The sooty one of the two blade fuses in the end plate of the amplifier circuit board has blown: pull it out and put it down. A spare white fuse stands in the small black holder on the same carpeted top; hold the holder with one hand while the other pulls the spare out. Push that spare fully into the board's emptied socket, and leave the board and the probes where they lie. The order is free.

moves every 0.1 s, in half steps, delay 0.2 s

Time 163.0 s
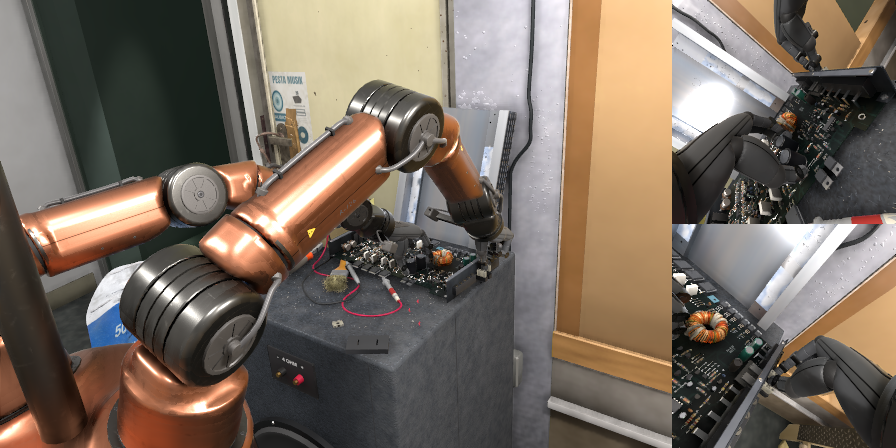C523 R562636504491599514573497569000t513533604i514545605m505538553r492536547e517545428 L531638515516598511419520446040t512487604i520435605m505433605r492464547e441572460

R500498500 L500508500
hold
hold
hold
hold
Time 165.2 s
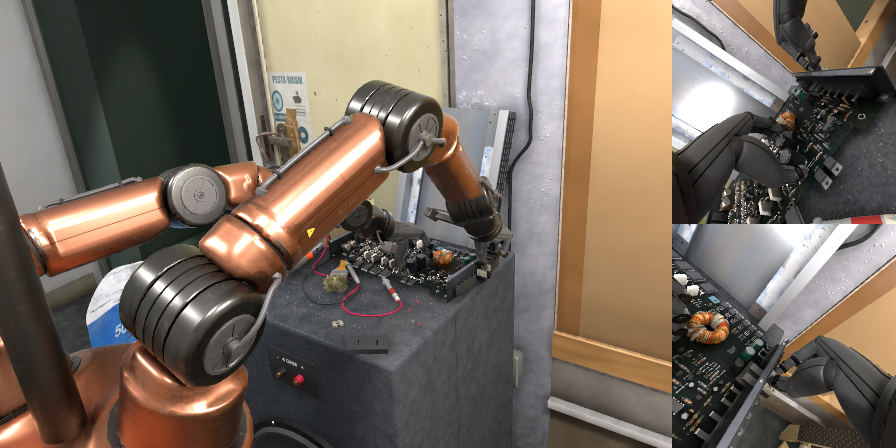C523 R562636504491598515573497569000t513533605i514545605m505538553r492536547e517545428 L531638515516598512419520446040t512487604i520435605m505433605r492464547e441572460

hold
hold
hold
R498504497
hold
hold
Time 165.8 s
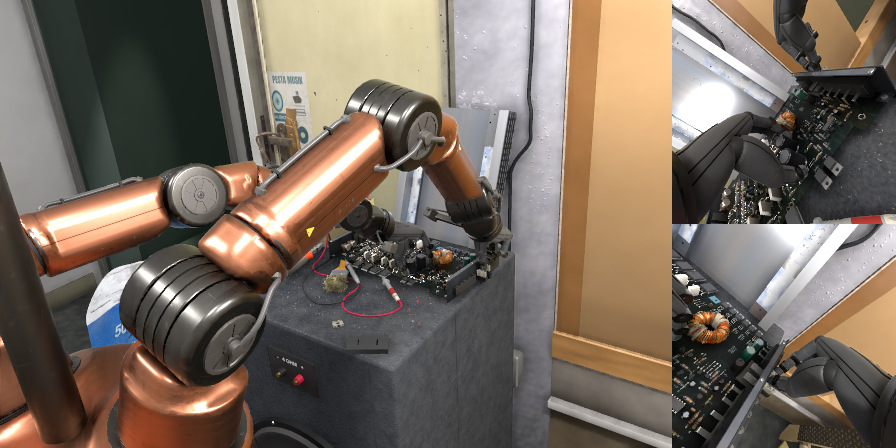C523 R562636504491598515573497569000t513533604i514546606m505538553r492536547e517545428 L531638515516598512419520446040t512487604i520435605m505433605r492464547e441572460

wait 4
R499508496
R499510496
R499514496497500502500 Lt504474493
hold
R499514496497500502500
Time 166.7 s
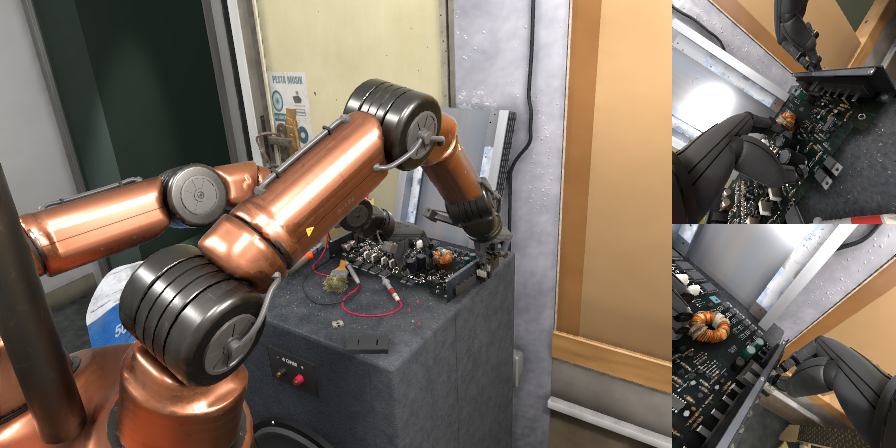C523 R562636504491598515573496569000t513534604i514546606m505538553r492536547e517545428 L531638515516598512419520446040t512487604i520435605m505433605r492464547e441572460

Rt500505498i502490496
hold
hold
hold
R498518497495500504500t500508498i502487495 L500508500
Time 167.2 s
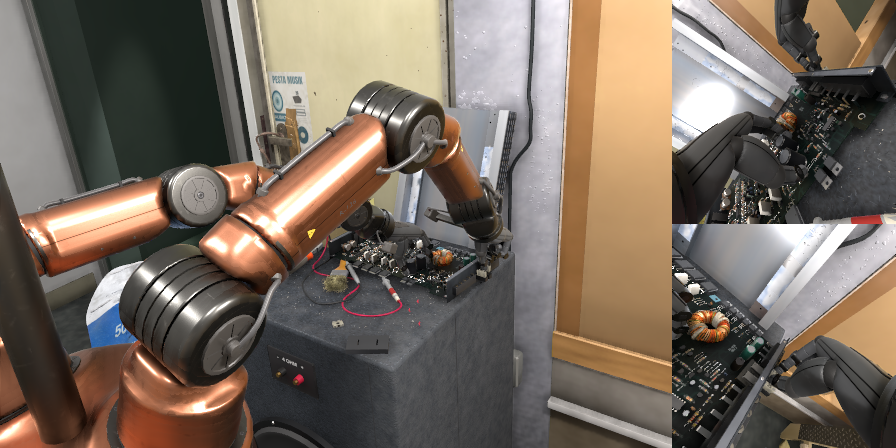C523 R562637504490598514573498569000t513534604i514546606m505538553r492536547e518546427 L531638515516598512419520446040t513487604i520435605m505433605r492464547e441572460

R496524495494500505500t501516494i504479490m500500501r500500501
R496532495492500506500t502523488i505473484
R495536494492500506500t502524488i505473484
R497534492t503525487i505474486m500500499r500500499
Ri505475486
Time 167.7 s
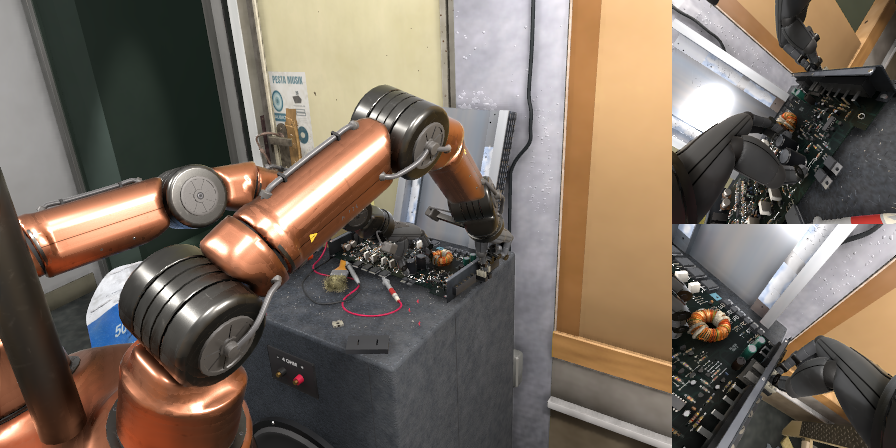C523 R562638504487599512573501569000t513534604i514545605m505538554r492536548e519548427 L531638515517598512419520446040t513487604i520435605m505433605r492464547e441573460

R495532494495500504500
hold
hold
R494538492
R491542492
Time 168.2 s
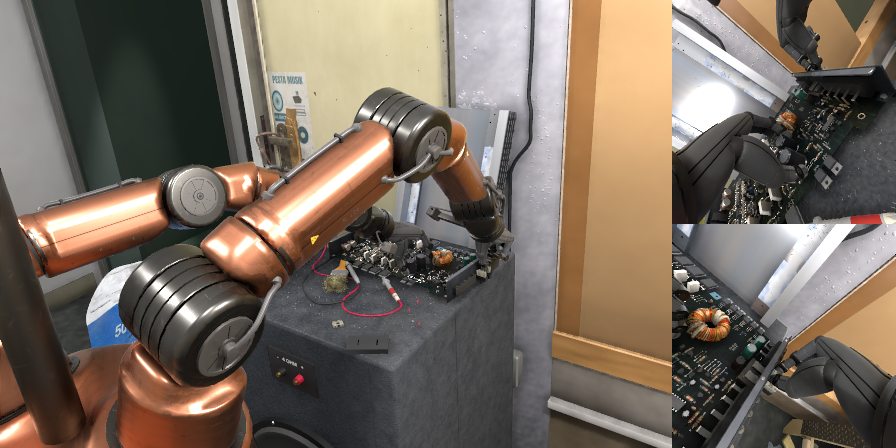C523 R562638504487598512573502569000t513534604i514545605m505538553r492536547e520548427 L531638515517598512419520446040t513487604i520435605m505433605r492464547e441573460

R491544492
R491546492
R491546492
hold
hold
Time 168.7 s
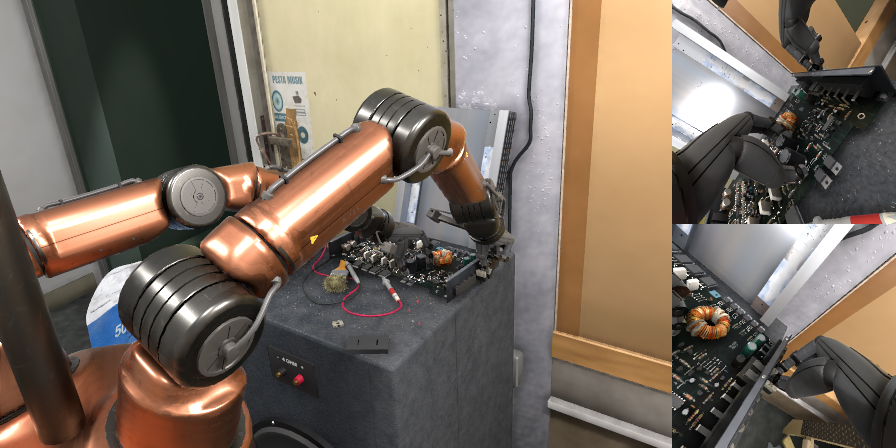C523 R562638504487598512573501568000t513535603i514545605m505538553r492536547e520548427 L531638515517598512419520446040t513486604i520435605m505433605r492464547e441573460

R488542494
R486544495
R485544496
hold
R483544498
hold
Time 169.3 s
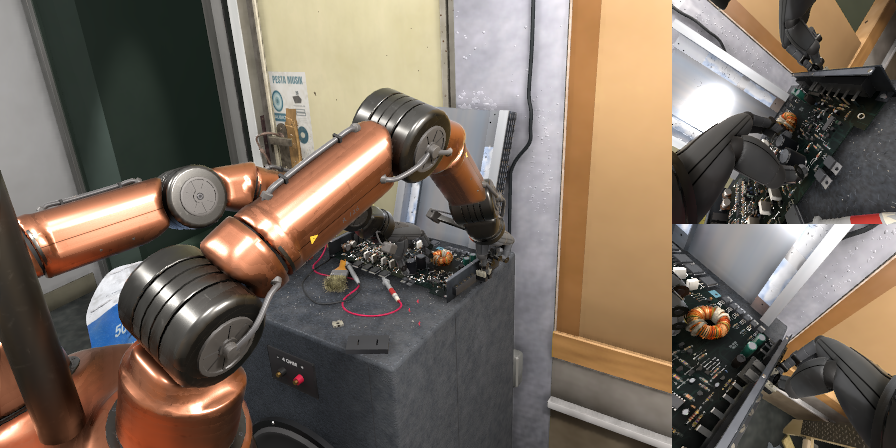C523 R562638504487598512573501568000t513535603i514546605m505538553r492536547e519548427 L531638515517598512419520446040t513486604i520435605m505433605r492464547e441573460

R483546498
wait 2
R483544498495504504500
R483542498495510504500
R483540498496514501500
R483540498497516500500
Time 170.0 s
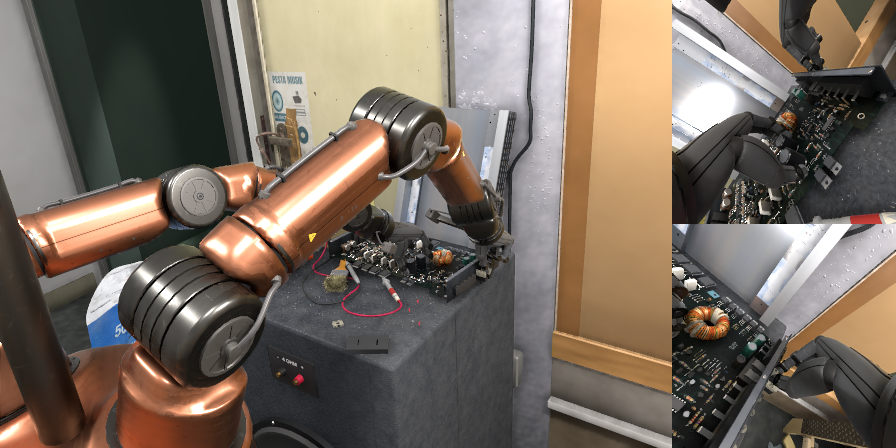C523 R562639504488598513576500565000t512535603i514546605m505538553r492536547e517547429 L531638515517598512419520446040t513486604i520435605m505433605r492464547e441573460

R483538498498518501500
R483538498497518502500
R485536496497514502500
R486536498496510501500
hold
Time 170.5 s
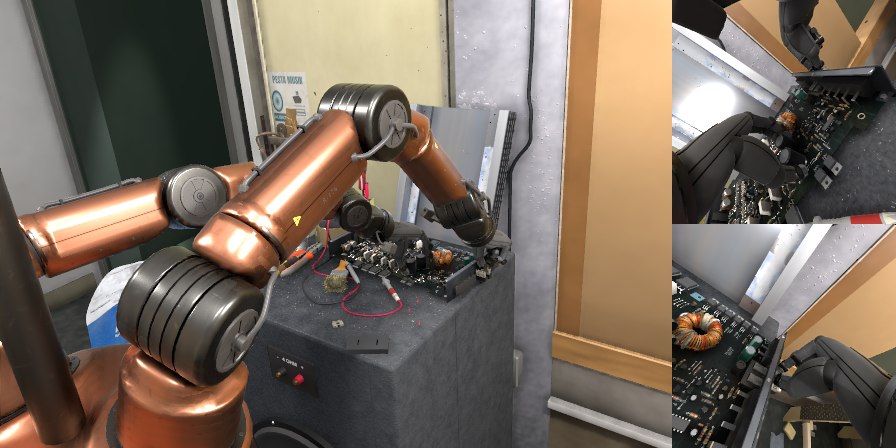C523 R562639504492598517585497553000t511537603i514547606m505538553r492536547e507545437 L531638515517598512419520446040t513487604i520435605m505433605r492464547e441573460

R488536497495502504500
hold
hold
R492528499t504517492i504478489
R497518500t504513495i503482492
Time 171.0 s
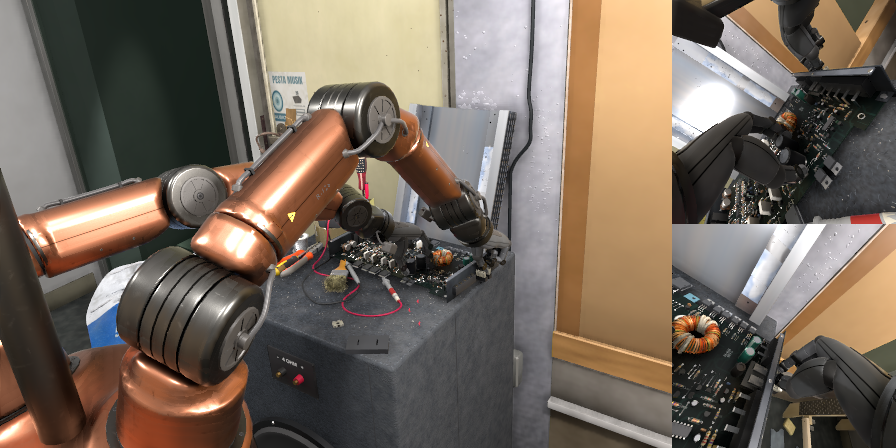C523 R562639504493598518586497550000t511537603i514547606m505538553r492536547e506545439 L531638515517598512419520446040t513487604i520435605m505433605r492464547e441573460

R501510502t503510496i502485494
R504504502t503508497i502487495 L500508500
R504504502t503507497i502490496
Rt502507498i501492497
R500504500t502507498i501494498
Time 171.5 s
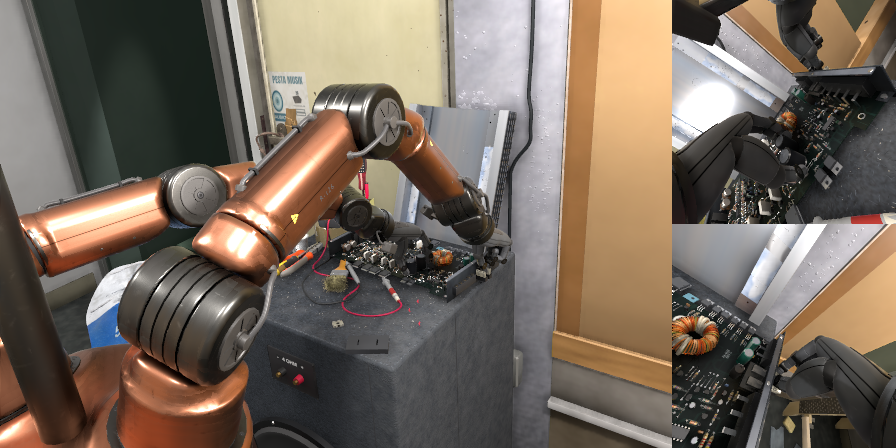C523 R562638504492598516586499551000t511533604i514545605m505538553r492536547e507545437 L531638515517598512419520446040t513487604i520435605m505433605r492464547e441572460

Ri501495498
Rt502506498m500500501r500500501
hold
Rt501504499i500496499
R502502503t500501500i500499500
R505502504t500499500i500501500m500500499r500500499
R507498502t500498500i500503500
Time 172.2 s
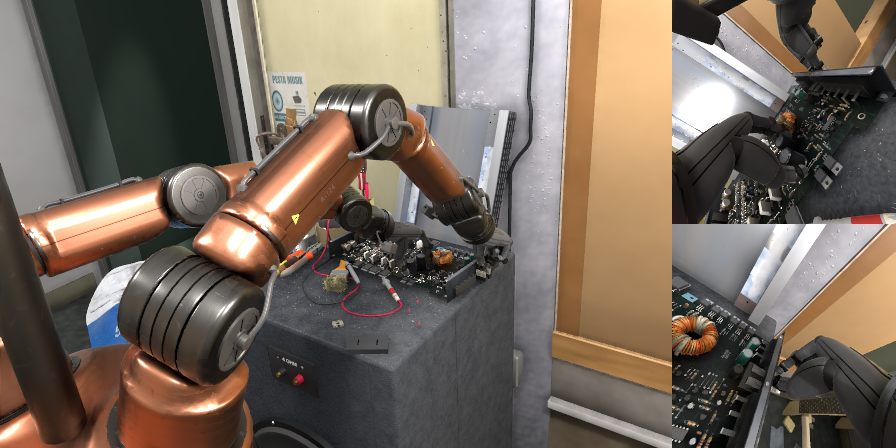C523 R562638504492598516586499551000t511533604i514546605m505538554r492536548e507545437 L531638515516598512419520446040t513487604i520435605m505433605r492464547e441572460

R506494501
R503490500
R503486500
R502482499500494500500
R503480498500488500500t500501499
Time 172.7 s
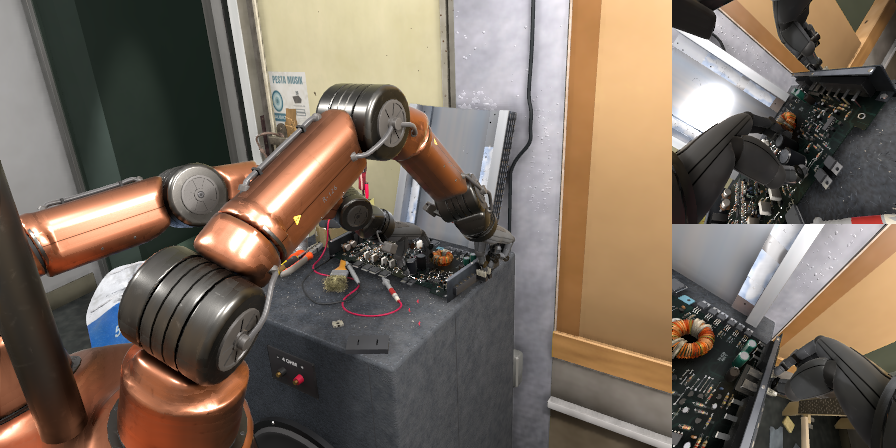C523 R563637504492598515586500551001t512530605i514548605m505538553r492536547e508545437 L531638515516598512419520446040t513487604i520435605m505433605r492464547e441572460

R504480495500484500500m500500502r500499502
R505480496500484500500t501499500m500499504r500499504
R503484498500484500500i500501500m500498505r500498505
R503488498500486500500m500499506r500498505 Lt503474494i497515497m501516495
R502494499500492500500m500500504r500499505
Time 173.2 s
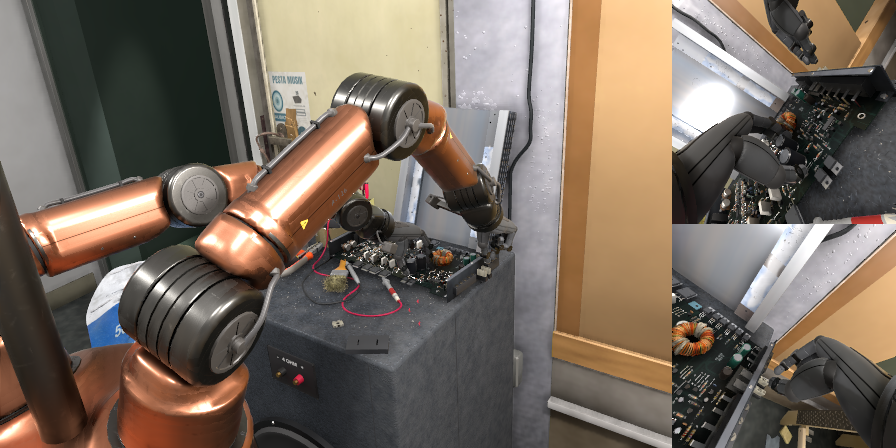C523 R564631503490598514579499562000t512530604i514549605m505537556r492535550e515542429 L531638515517598512419520446040t513487604i520435605m505433605r492464547e441572460

Ri499500500m500501503
Rm500500502
Rm500500502
Rr500500501
Rm500500501
hold
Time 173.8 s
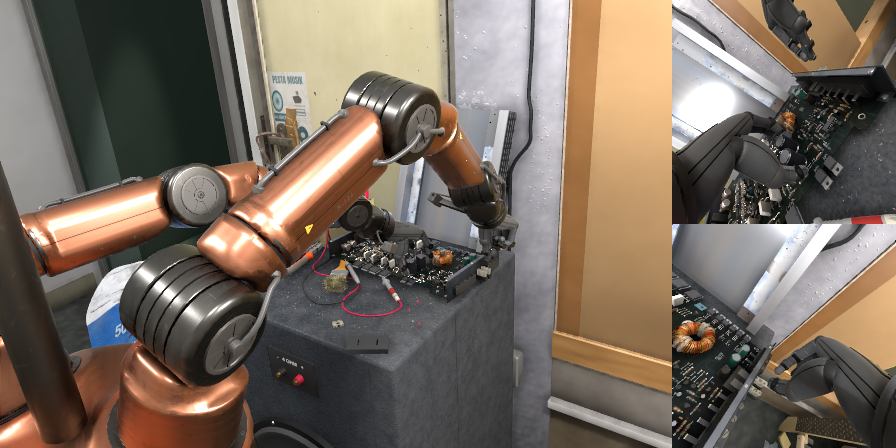C523 R564631503489598514577499564001t512530604i513549605m505536562r492533556e516542427 L531638515516598512419520446040t512487604i519435605m505434605r492464547e441572460

hold
R499494496t500488500i499511500 L500506500
R498486491 L500504500
R499472486
R498460477 L500502500
R495450464
R494446452
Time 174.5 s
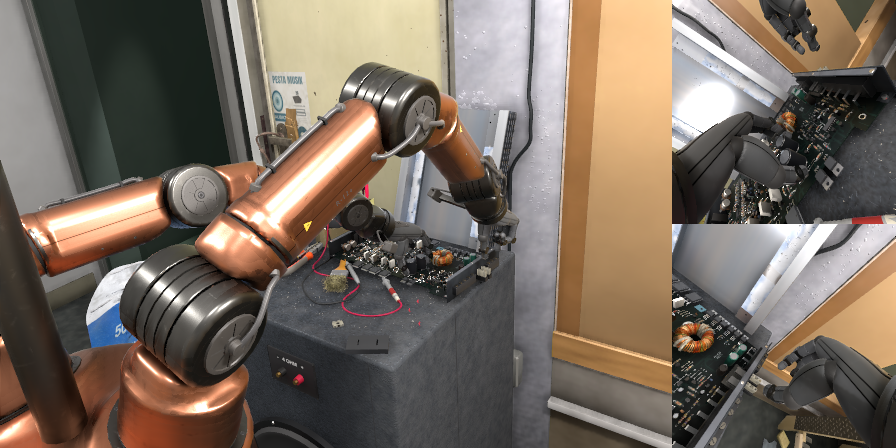C523 R564625500490598514577499564017t512518604i512560605m506536562r492533556e516537423 L531638515516598511418520446041t512488604i519435605m505434605r492464547e441572460

R494448442
R493454438
R492464443500498500500
R494472455
R496480468
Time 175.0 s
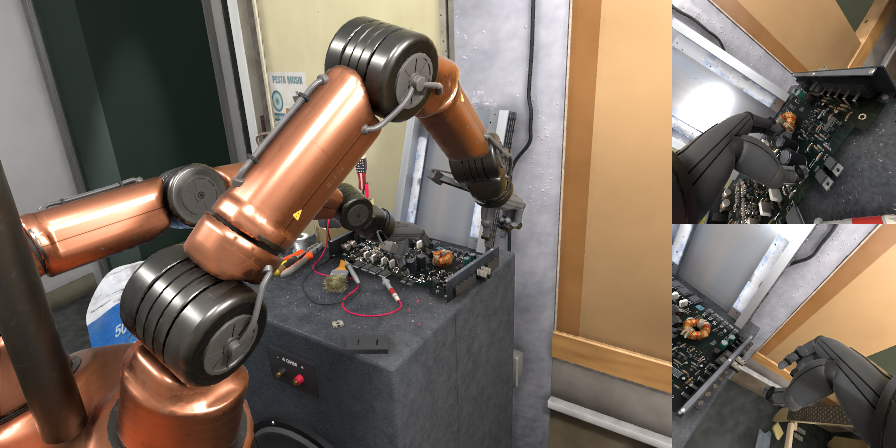C523 R562613486490598514576499565018t512518604i512560605m506536562r492533556e513524410 L531638515516598511418520446041t512488604i519435605m505434605r492464547e441573460

R498488481
R500494490 Li498514498m500515496
hold
hold
L500502500
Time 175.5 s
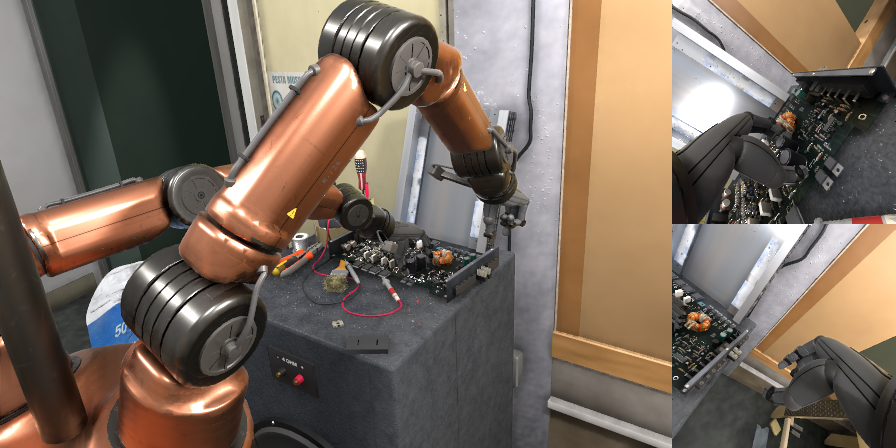C523 R562610481490598514576499565018t512518604i512560605m506536562r492533556e513520406 L531638515516598511418520446041t512488604i519435606m505434605r492464547e441572460

hold
L499502498502500499500
L499502498504498495500
L499502496507498492500
L496502495507498490500
L496500495510498487500
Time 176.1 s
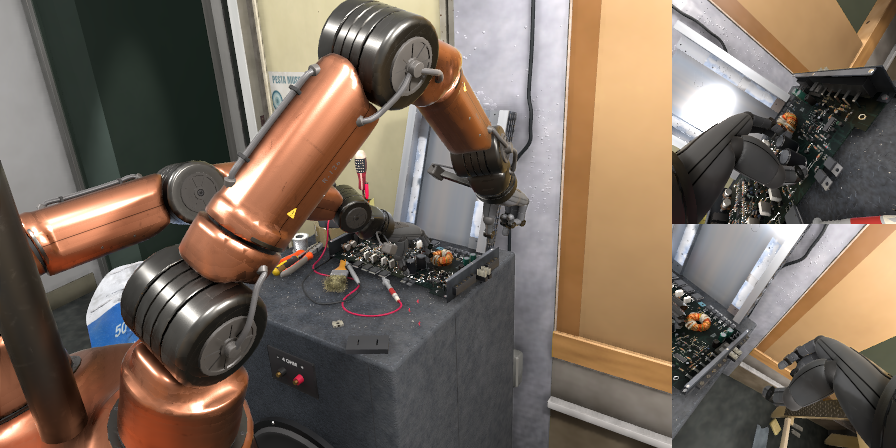C523 R562610481490598514576499565018t512518604i512560605m506536562r492533556e513521406 L531638515519597514419523446041t512487604i519435606m505433606r492464547e441570459

L496500495515496484500
L499498498518496481500t505475494i498516496m500518493
L502496503517498480500
L505496506519498478500
L508498507522496479500
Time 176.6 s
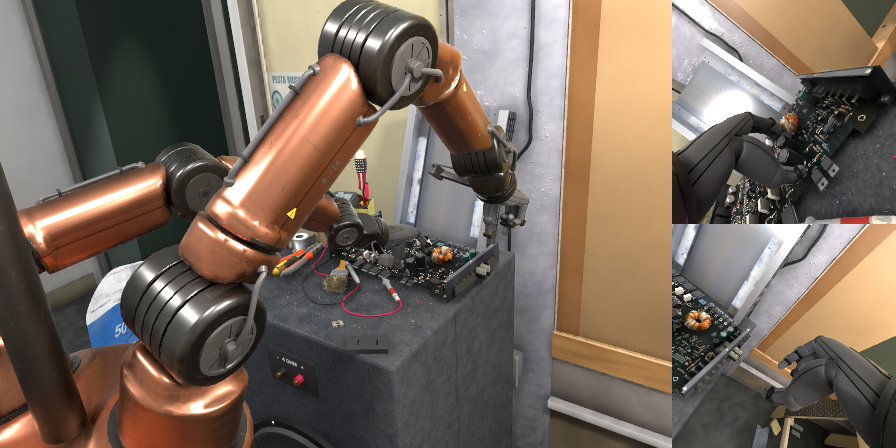C523 R562610481490598514576499565018t512518604i512560605m506536562r492533556e513520406 L531637514528593523424536447041t511486604i520434606m505432606r492464547e446564452

L509496508522496479500
L509496508520496477500t508474495i498514497m500517494
L511496512522498476500
L512496513523498478500
L515498514523498478500
